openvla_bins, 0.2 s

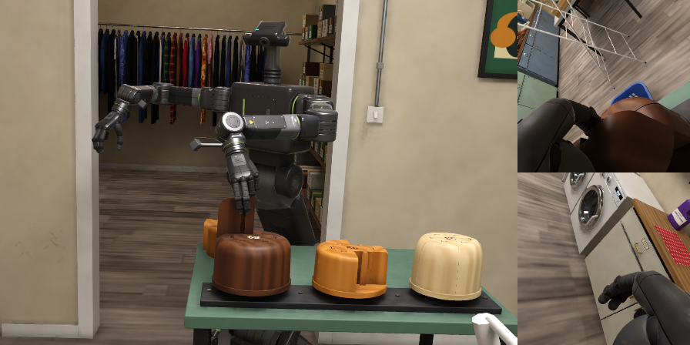R -556 -90 2132, -5 98 20, -61 13 -78, 70, tips 15 4 124, 24 89 125, 6 89 125, -10 41 66, -22 39 59. L -45 89 1515, 15 96 24, -20 -20 96, 46, tips 17 -15 124, 24 -75 125, 7 -77 125, -10 -43 56, -22 -42 51. Base. Camera 623, 5 -98 -20

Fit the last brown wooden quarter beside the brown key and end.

128 128 128 128 128 128 186 128 128 128 128 128 128 128 128 128 128 128 128 128 128 128 127 145 132 125 131 127 84 128 128 128 128 128 128 128 128 128 128 128 128 128 128 128 128 128 128
